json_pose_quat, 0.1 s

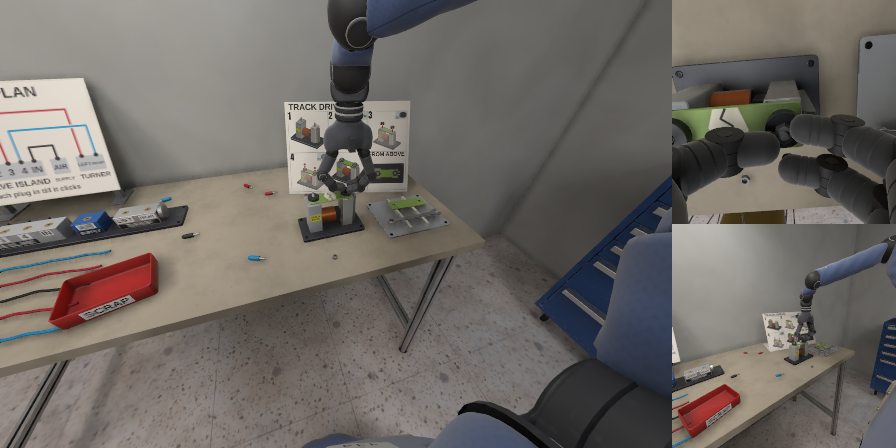R 628 -177 119, 0 0 -100, -9 -100 0, 2, tips 0 -15 159, 15 13 161, -15 7 158. Base. Head -14 40. Camera 137 -25 434, 74 -18 -64, -24 -97 0
{"arm": {"position": [0.628, -0.177, 0.119], "rotation": [0.001, 0.999, -0.044, -0.001], "gripper": 0.002, "thumb": [0.000, -0.015, 0.159], "index": [0.015, 0.013, 0.161], "middle": [-0.015, 0.007, 0.158]}, "base": [0.000, 0.000, 0.000], "head": [-0.246, 0.697]}

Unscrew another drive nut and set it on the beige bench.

{"arm": {"position": [0.629, -0.181, 0.119], "rotation": [0.000, 0.986, 0.168, 0.000], "gripper": 0.000, "thumb": [0.000, -0.010, 0.156], "index": [0.015, 0.007, 0.158]}}
